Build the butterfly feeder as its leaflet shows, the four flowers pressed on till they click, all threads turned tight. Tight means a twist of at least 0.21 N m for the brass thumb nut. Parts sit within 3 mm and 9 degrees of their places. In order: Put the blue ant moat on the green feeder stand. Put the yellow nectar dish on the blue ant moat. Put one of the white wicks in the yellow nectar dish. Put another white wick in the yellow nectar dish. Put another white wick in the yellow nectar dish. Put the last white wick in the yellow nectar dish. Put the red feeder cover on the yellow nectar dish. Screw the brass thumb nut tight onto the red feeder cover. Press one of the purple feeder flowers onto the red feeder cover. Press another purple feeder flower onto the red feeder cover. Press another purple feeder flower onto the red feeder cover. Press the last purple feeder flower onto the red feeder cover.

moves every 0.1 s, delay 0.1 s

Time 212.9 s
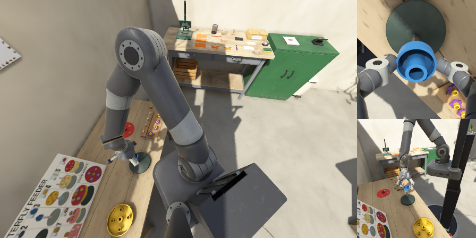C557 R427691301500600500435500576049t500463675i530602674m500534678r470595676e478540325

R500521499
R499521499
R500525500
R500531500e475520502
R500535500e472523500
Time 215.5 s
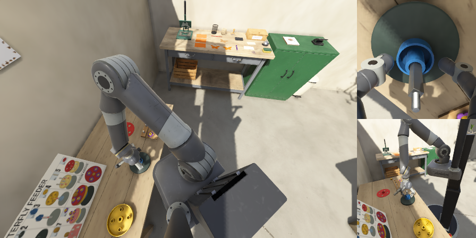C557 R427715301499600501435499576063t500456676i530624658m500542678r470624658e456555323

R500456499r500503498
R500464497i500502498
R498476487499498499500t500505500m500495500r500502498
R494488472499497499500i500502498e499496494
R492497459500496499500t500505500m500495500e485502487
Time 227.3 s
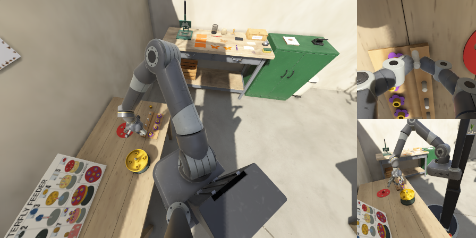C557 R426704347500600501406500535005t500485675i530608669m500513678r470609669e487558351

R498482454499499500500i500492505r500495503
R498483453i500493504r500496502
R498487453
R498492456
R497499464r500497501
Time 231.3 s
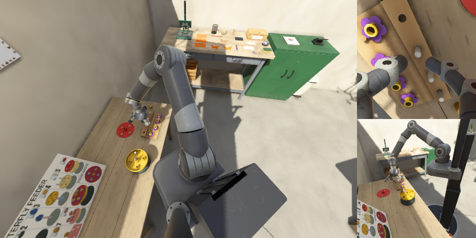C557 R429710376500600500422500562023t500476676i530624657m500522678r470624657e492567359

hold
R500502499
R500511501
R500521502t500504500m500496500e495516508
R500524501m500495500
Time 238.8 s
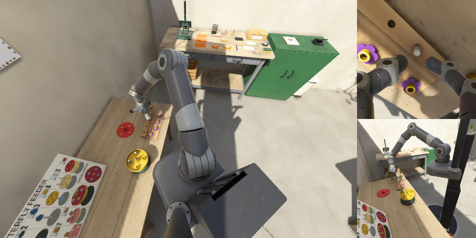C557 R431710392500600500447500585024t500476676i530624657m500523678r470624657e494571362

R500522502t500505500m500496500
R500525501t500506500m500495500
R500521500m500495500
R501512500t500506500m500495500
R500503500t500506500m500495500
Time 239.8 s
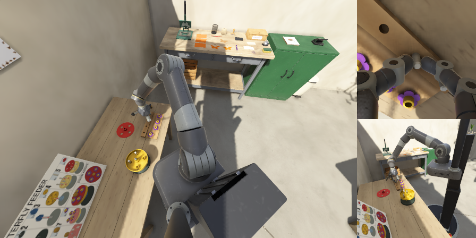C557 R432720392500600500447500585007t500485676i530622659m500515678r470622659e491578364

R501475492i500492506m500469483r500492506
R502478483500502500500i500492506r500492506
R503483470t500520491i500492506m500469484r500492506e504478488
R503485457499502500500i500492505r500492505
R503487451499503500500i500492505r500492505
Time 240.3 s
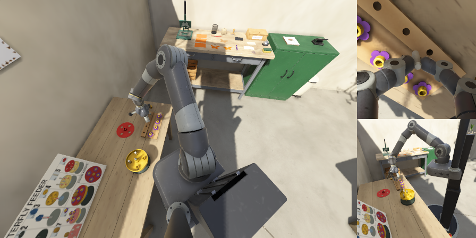C557 R432709382500600501450499586005t500486675i530611668m500514677r470611667e493566359

R503488449500503500500i500492505r500492505
R504488449500502499500i500492505r500492505
R504488450499502499500
R504488450499503500500e495480479
R504489449e495481478
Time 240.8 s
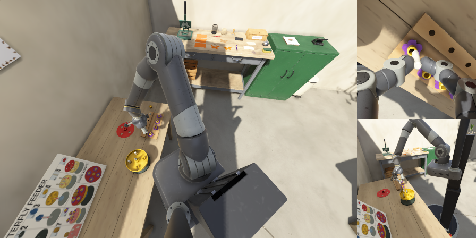C557 R435702354500600501455499589005t500486675i530600675m500514677r470600674e489551346

R504489449499502500500e493482476
R504489449499503500500e492483475
R504491450
R504493449499502499500
R504497449499503499500
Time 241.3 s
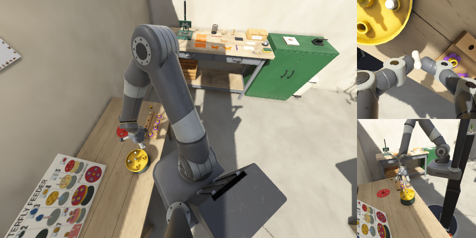C557 R437696325500600501459499591005t500486675i530599675m500514677r470599675e485541332

R504501451499503500500
R503503462499502500500
R502505474499502500500
R501504487
R501501496
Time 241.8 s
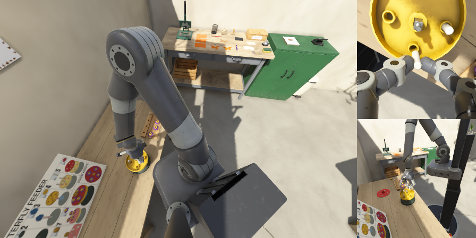C557 R439697305500600500463500593005t500486675i530599675m500514677r470599675e476537318

hold
hold
R500505499504500501500e489501488
R501510497509500502500e478501474
R500512496507500502500e478503475
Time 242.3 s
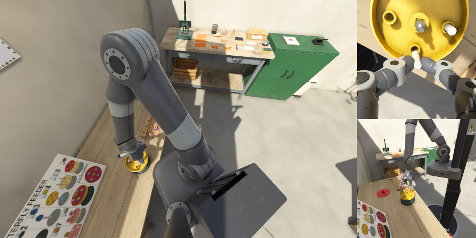C557 R439699304499600504463496593005t500486675i530599675m500514677r470599675e474537315

R500511498t500517492m500473486e482505483
R501511501t500507497m500488495
R500510501t500499500m500501500
R500506500t500498500m500502500
Rt500497500m500502500
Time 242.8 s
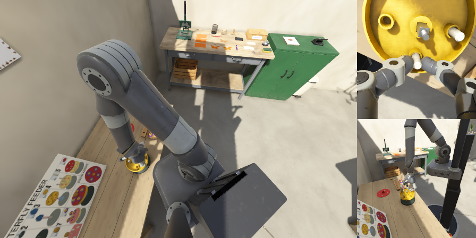C557 R439705303498600508463492593009t500484675i530599675m500516678r470599675e464540308

Rt500496500m500503500
Rt500493500i500511494m500505500r500510494
Ri500515491m500504500r500515491
Ri500513491r500515490
R500499500i500514489r500512491
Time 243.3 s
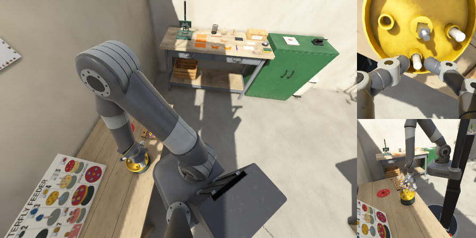C557 R439705304498600508463491593020t500478675i530611668m500521678r470611668e464540308

R500490500i500511491
R500481501500499500500i500512490r500507494
R500480506500495500500
R500485513499490500500t500499500m500501500
R499494526499487499500i500504496
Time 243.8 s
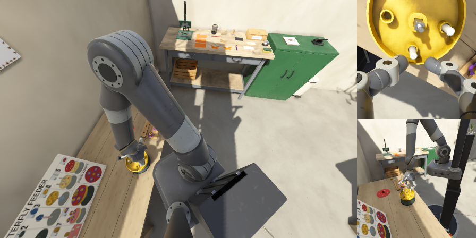C557 R439697306497600508458491590022t500476675i530621660m500521678r470614666e471536310

R498500539499485499500
R498504546499484499500
R499506548499484500500i500505496
R498506548499484500500
R498506548499484499500i500503497
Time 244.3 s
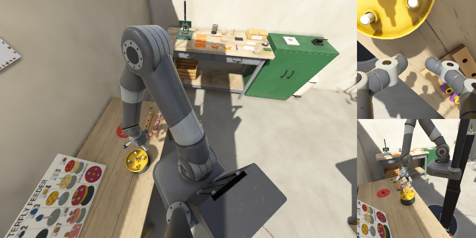C557 R438698328496600505433493574023t500476675i530623658m500522678r470614666e481539326

R498507549500484499500e521519537
R498508548500484500500
R498508548500484500500
R498507548500484499500
R498507548500484499500
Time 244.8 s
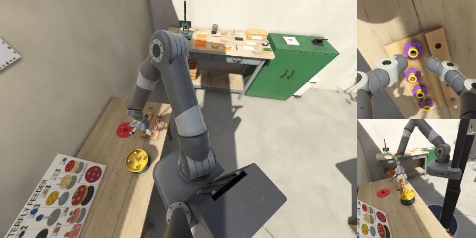C557 R436703355496600502414496550024t500476675i530625657m500522678r470614666e492550346

R498508548500484499500
R498508547500484499500
R498507548500484500500
R498507548500483500500e511527519
R498507548501484499500e508527517
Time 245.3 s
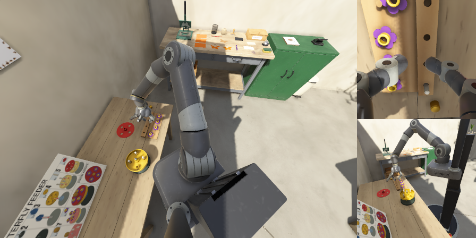C557 R435707382498600500402498521024t500476675i530625656m500522678r470614666e500564360

R498507547501484499500
R498506544501484499500
R498505535501484499500
R498504525501485499500
R499502514501490500500
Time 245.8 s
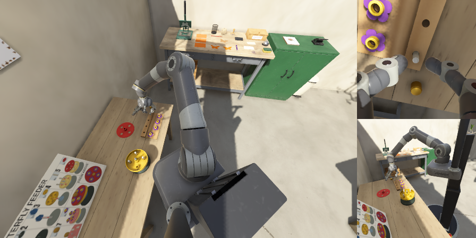C557 R434710405500600500401500490024t500476675i530625656m500522678r470614666e502578367

hold
hold
hold
R499511501
R499522502t500503500m500496500r500510491
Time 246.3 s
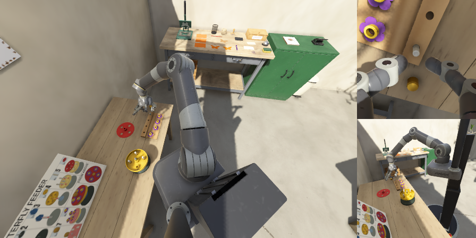C557 R434711407500600500401500484024t500476675i530625656m500522678r470614666e502580368

R500525501t500504500m500495500
R500520501500500500500
R500511500t500504500m500495500
Rt500504500m500495500
Rt500504500m500495500
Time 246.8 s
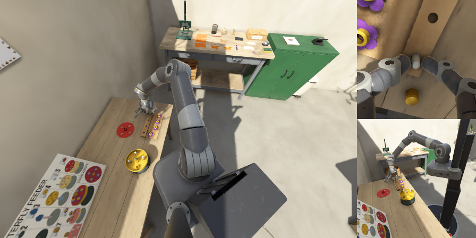C557 R434721408500600500401500484013t500480675i530625656m500517678r470619662e499588370

Rt500504500m500495500
R500498500t500503499i500499501m500494498
R500488500t500510495i500494506m500482491r500503498
R500477498t500518491i500493506m500471484r500499501e507486497
R500474490t500520491i500493506m500469483r500495504
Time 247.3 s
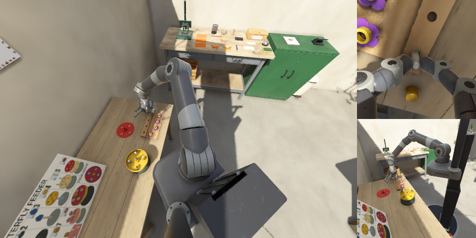C557 R434717408500600500401500484007t500483675i530622659m500513677r470620662e500586370

R500477481i500492506r500492506
R498480467i500492506r500492506
R498481456i500492506r500494504
R499481450i500492505r500494504
R498482449499499499500i500492505r500495503
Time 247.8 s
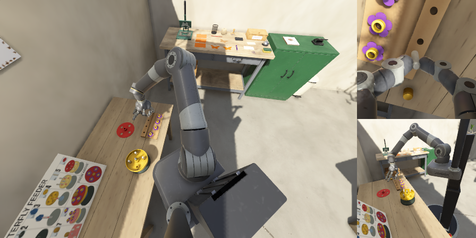C557 R433705391500600501401500484005t500484675i530611668m500512677r470610669e502572365

R498483449i500494504r500495503e499475484
R498484449i500493504r500496502e499477484
R499484449i500496502r500496502e497477482
R498484449499499500500i500498501r500496502e495477481
R497485448i500498501r500495502e494478480
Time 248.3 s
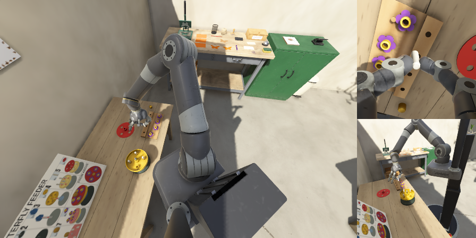C557 R433696362500600501401500483005t500484675i530601674m500512677r470603673e500556354

R498485448e494480480
R499485449r500496502e494482480
R498486449r500496502e492483480
R497487448e491485480
R498488447499499500500e490486479
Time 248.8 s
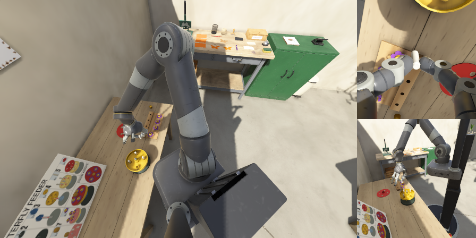C557 R432688333500600501402500482005t500484675i530599675m500512677r470597676e496545342

R499490447e488489479
R498493447e486491481
R498498447e481495483
R498504449e476499484
R498515454500499500500e468506488
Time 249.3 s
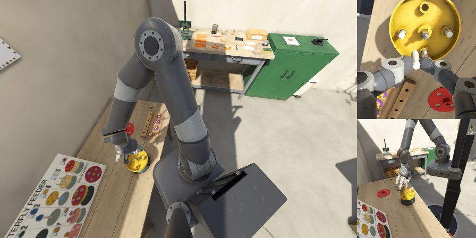C557 R431684303500600501402500482005t500484675i530599675m500512677r470595676e488538330

R499525463e463513492
R499528478499499500500e467515496
R500524491
R501514498
hold
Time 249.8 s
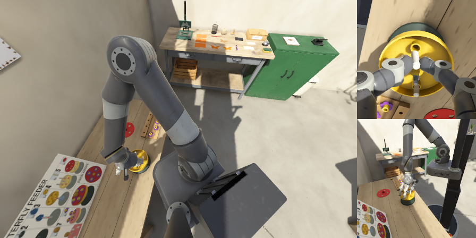C557 R430697289501600500402501480005t500484675i530599675m500512677r470595676e471544325

hold
hold
R500508500500500504500
R500516500500500506500t500514494i500499500m500477489
R501517499500500504500t500505498m500492497
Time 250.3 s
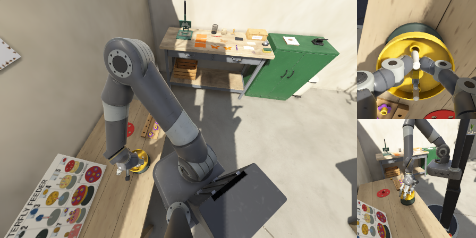C557 R430700289497600500402497480005t500484675i530599675m500512677r470595676e469545324

R501514499t500499500i500501500m500501500
R500508500t500498500i500501500m500502500
Rt500497500m500502500
Rt500496500m500503500
Rt500496500
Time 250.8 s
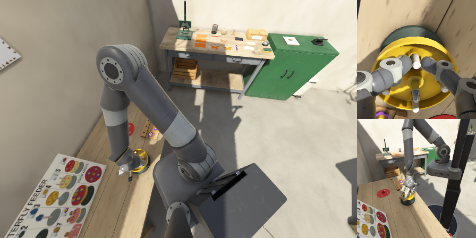C557 R430705289494600500402494480012t500481675i530600675m500516678r470595676e464547322

Ri500507496m500504500r500508496
Ri500514492m500504500r500517491
Rt500499501i500518488r500522486
Rt500499501i500516488r500519487
Ri500510492r500512491
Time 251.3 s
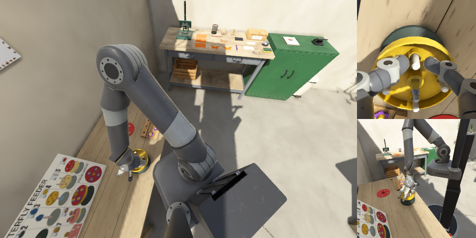C557 R430705289494600500402494480020t500477675i530614666m500521678r470613666e464547322

Ri500508493r500508494
hold
Rr500502498
Rr500503497
hold
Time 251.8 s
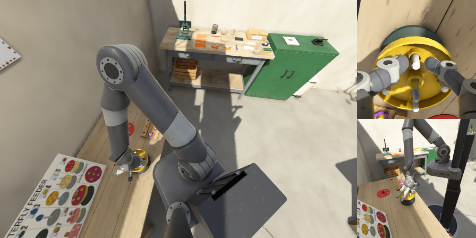C557 R430705289494600500402494480021t500477676i530624657m500521678r470622659e464547322

hold
R500489500
R500479501
R500479507
R497484516t500496500m500504500
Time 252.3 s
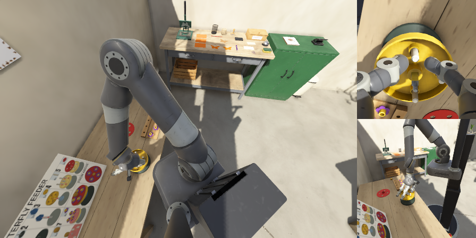C557 R430699290494600500402494480021t500477676i530624657m500521678r470622659e468544322

R492491529500499499500t500489500m500512500
R488497541t500489500m500511500
R486502546499500499500
R484505547499500499500e510517531
R481506547500499499500e507519528
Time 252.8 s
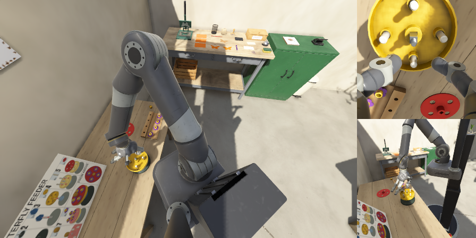C557 R424696309495600500402495479042t500466676i530624657m500532678r470622659e478544331

R479507546501499499500e503520523
R478508544e499521521
R477509543
R475510543501499500500
R474511542501499499500
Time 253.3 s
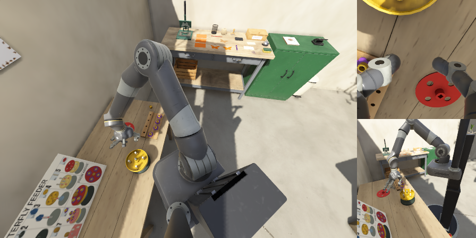C557 R412701334497600500402497478044t500465676i530624657m500532678r470622659e479556346

R473512540
R472513539
R470513538501499500500e487532512
R469513537
R468514535
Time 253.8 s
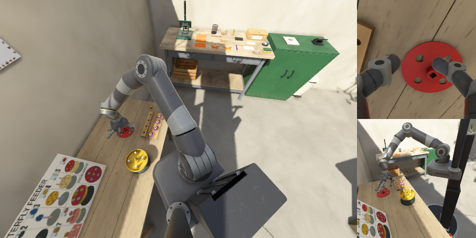C557 R396707357499600500403499477044t500465676i530624657m500533678r470622659e473572354

R469513532501500500500
R475511524
R481508516501499500500
R490503508
R497500502
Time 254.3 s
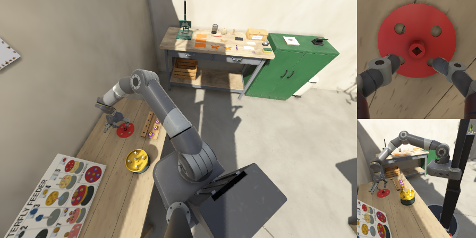C557 R383713370501600500403500476044t500465676i530624657m500533678r470622659e463588355

hold
hold
R501508500
R501516500
R501523500
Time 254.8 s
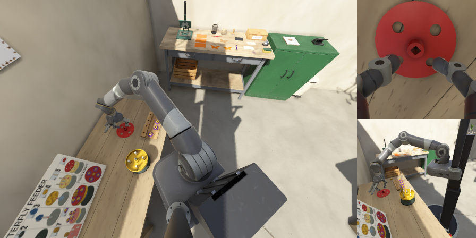C557 R383716370500600500403500476044t500465676i530624657m500533678r470622659e462590355

R500526500t500504500m500496500r500503497
R500523499t500512500m500488500
R500516500t500512500m500488500e500513503
R501508501t500501500m500499500r500503497e502507503
Rt500505498i500498502m500492497r500501499
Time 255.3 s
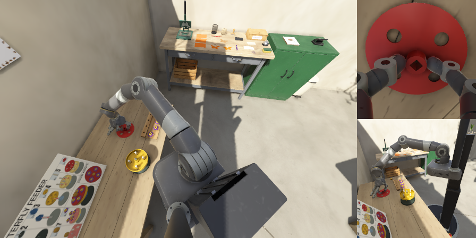C557 R383727370500600500403500476027t500474676i530624657m500524678r470622660e460598356

Rt500512495i500493506m500480492r500498501
Rt500521492i500493506m500468486r500495504
R500498499t500520492i500492506r500493505
R501490498500502500500t500521492i500492506m500469486r500495504
R503481495500504500500i500492506r500497502
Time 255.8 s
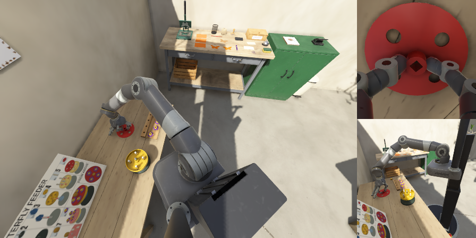C557 R383727370500600500403500476023t500475675i530616664m500522677r470611668e460598355

R509474485500506500500i500492505r500499500
R515471475500509500500i500492505r500499501
R520471469499511500500i500492505r500496502
R522472467499511500500i500492505r500494503
R523472465500511500500i500493504r500496502e515463491
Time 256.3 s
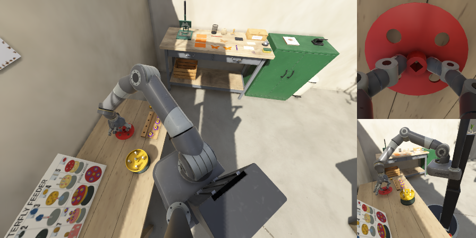C557 R390712359499600500400499492023t500476675i530604672m500522677r470606671e465582354

R523472464500510499500r500495503e514465489
R523473464499510499500r500494503e513465485
R522474464499511499500e512467483
R523475464499511499500i500498501r500497501
R523476463499511499500r500497501
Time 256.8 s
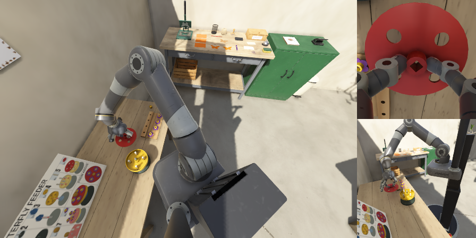C557 R403697339499600501401499513023t500476675i530599675m500522677r470598675e473561346

R524478462499510499500
R525480461499510500500
R525485460499511500500
R526491459499511499500
R525500460499510499500e500487481
